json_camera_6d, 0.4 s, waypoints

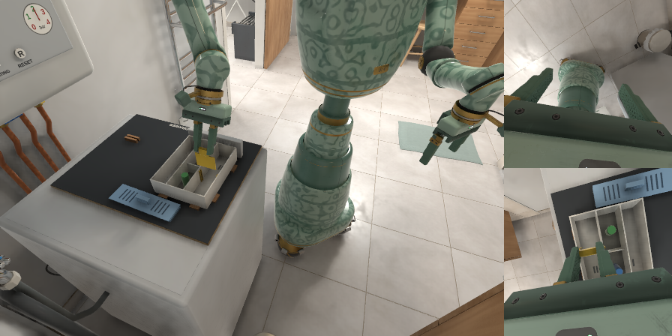R -126 -51 687, -16 91 39, -93 -27 25, 27. L 526 -41 738, 0 70 71, -90 31 -31, 110. Base. Camera 608, 0 -70 -71
{"right": {"position": [-0.126, -0.051, 0.687], "rotation": [-0.327, 0.324, -0.888, -0.932, -0.267, 0.246], "gripper": 0.027}, "left": {"position": [0.526, -0.041, 0.738], "rotation": [0.438, 0.642, -0.629, -0.899, 0.314, -0.306], "gripper": 0.110}, "base": [0.000, 0.000, 0.000]}

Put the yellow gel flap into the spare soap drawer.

{"right": {"position": [-0.124, -0.043, 0.693], "rotation": [-0.326, 0.322, -0.889, -0.932, -0.266, 0.245], "gripper": 0.000}, "left": {"position": [0.526, -0.042, 0.738], "rotation": [0.438, 0.642, -0.629, -0.899, 0.313, -0.307], "gripper": 0.110}, "base": [0.000, 0.000, 0.001]}
